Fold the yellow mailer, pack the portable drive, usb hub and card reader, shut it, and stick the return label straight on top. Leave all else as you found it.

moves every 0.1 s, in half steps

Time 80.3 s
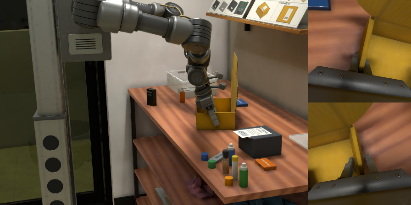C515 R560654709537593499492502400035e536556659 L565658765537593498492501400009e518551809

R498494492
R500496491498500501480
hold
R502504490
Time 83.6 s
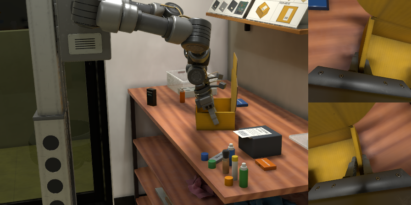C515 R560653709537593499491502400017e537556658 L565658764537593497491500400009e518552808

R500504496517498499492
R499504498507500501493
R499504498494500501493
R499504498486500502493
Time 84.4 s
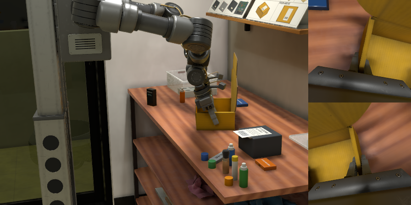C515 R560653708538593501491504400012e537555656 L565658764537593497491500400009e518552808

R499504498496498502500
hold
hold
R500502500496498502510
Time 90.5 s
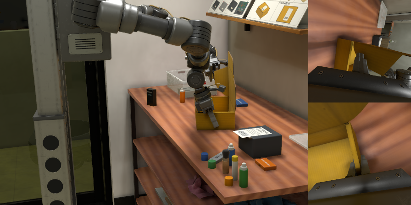C515 R560656709538593499494501400009e536557658 L571628765520556420495419442000e500555832

L490498441e509498491
L506506442e520506477
L517514448e524518467
L526518457e526520461
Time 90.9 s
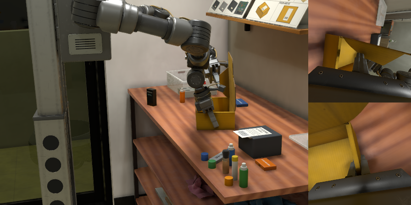C515 R560656709538593498493500400009e536557659 L571628755519556420495419442000e503556828

L533518467
L536516474
L539512479
L539508484
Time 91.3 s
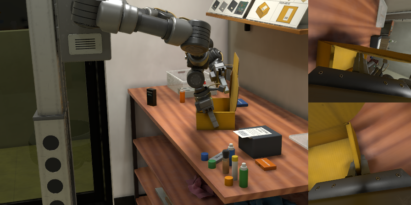C515 R560656708538593497492500400009e536558659 L578631749519556419495418442000e509559820

L527504492
hold
hold
hold
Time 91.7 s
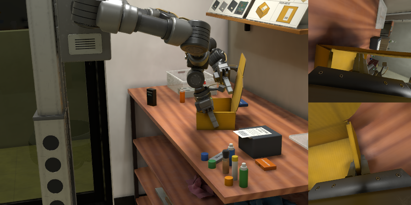C515 R560656709538593497491500400009e536558659 L581631748519556419495419442000e511559817

hold
L498502501
L471502505
L440502513
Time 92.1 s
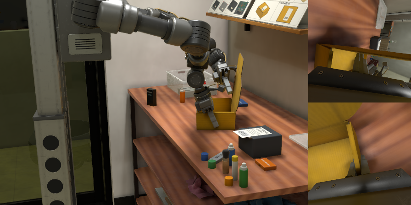C515 R560656708538593497491500400009e536558660 L579631748519556419495419442000e509559819

L418502528
L418504537
L448504527
L482502509
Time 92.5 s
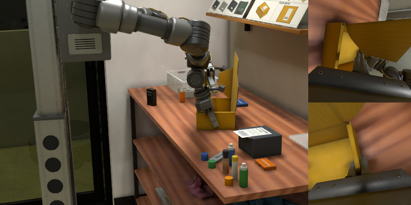C515 R560656708538593497492500400009e536558659 L564632754520556420495419442000e499559832

hold
hold
L500502500
hold
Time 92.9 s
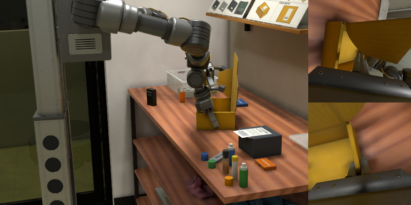C515 R560656708538592497492500400009e536558659 L563632753519556419495419442000e499559832

L499502503
L498500501
L498500501
hold
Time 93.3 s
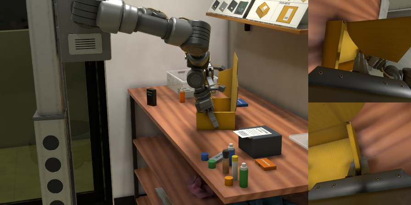C515 R560656708538592497492500400009e536558659 L563632754519556419495419442000e498559832

hold
L502502499
R499508498501500502527 L499500507
R499504498 L493492528
R499496498 L489486547
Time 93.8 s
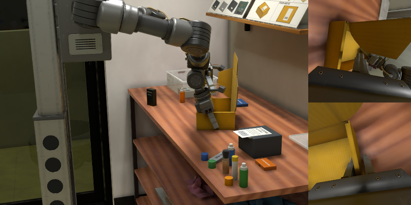C515 R560657708537593497492500400030e536558659 L562631757519556420495419442000e497558834

R498472501 L487482557
R494452501 L495486564506494495540
R490436498 L517492587525478479540
R490426494 L541500600544466466540e454466544
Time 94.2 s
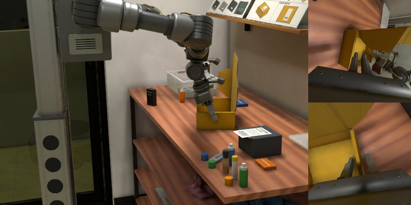C515 R559646708537593497492500400036e538553657 L563629773532562429494426433017e490553841

R488422493e514440493 L561506595554460461539e473472526
R483422479500500500464e515424486 L573512585559458461500
R476430445502498504500e516414459 L581520572560458463500
R470442413503494505500e520422415 L586528565563458466500
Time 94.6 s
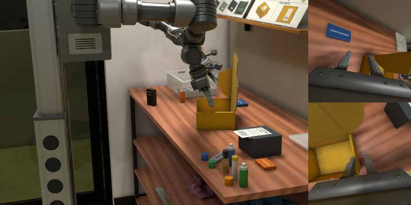C515 R554631701537593498493501400021e541538653 L578632790565570471502460408049e488550844

R465460393506492508500 L590540559565458469500
R464474387508490507500 L586544550560460474500
R464490387509488509500 L571548537550466479500
R466498386509488509500 L548542526535476486500
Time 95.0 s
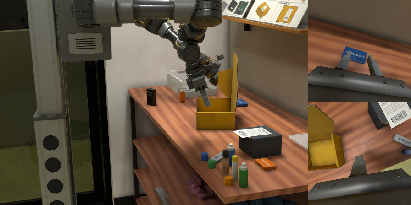C515 R547626678532595506501507400000e542531627 L594641800577561515523496403049e499559831

R464506387509488509500 L524524513
R464508387508490507500 L506506504505496497500
R464508387507490506500
R466506395505492506500
